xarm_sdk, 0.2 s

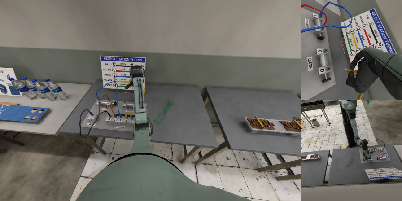R 727 -79 181, 0 -27 -96, 94 32 -9, 0, tips 23 41 129, 27 65 131, 8 55 75, -13 52 67. Base. Head -15 48. Camera 107 -20 737, 65 -17 -74, -26 -97 0
arm.set_servo_cartesian([727.4, -78.9, 180.8, -174.6, 15.0, 109.9])
arm.set_gripper_position(0)
arm.move_thumb(23.5, 40.8, 128.5)
arm.move_index(27.0, 65.0, 130.5)
arm.move_middle(8.0, 54.6, 75.0)
arm.move_ring(-13.4, 51.8, 67.0)
base.move(0.0, 0.0, 0.0)
head.move(-14.8, 47.9)

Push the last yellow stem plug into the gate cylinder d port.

arm.set_servo_cartesian([736.4, -60.4, 176.9, -172.4, 20.5, 122.6])
arm.set_gripper_position(2)
arm.move_thumb(25.5, 59.8, 118.5)
arm.move_index(28.8, 47.0, 118.5)
arm.move_middle(8.1, 54.6, 75.1)
arm.move_ring(-13.5, 51.8, 67.1)
